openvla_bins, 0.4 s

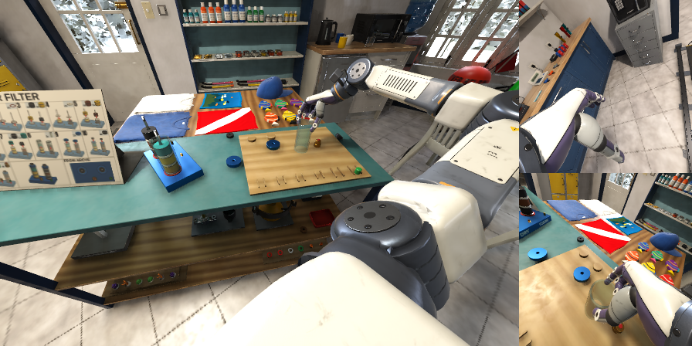R 175 -182 653, -28 82 51, -58 -56 59, 34, tips 15 13 124, 15 80 125, 6 44 67, -10 40 59, -21 40 54. L -569 551 -223, 0 72 69, 64 -53 55, 96, tips 15 12 123, 21 -106 124, 4 -106 125, -13 -107 122, -28 -104 102. Base. Head -43 44. Camera 446, 0 -72 -69

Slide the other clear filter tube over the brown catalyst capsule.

85 108 102 130 128 128 52 128 128 128 128 128 128 128 128 125 128 128 127 128 128 126 128 128 128 128 128 128 255 128 128 128 128 128 128 128 128 128 128 128 128 128 128 128 128 128 128 128 128
